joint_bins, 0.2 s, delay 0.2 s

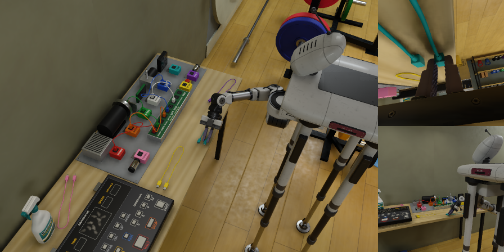R joints 85 65 -97 135 97 -69 136, 559 85 876, -1 70 -71, -100 -1 0, 13. Torso joints 647. Base. Camera 209 1309 2415, 23 -62 -75, -92 -39 4

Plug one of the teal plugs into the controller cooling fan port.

106 152 146 104 145 104 107 0 127 128 128 128
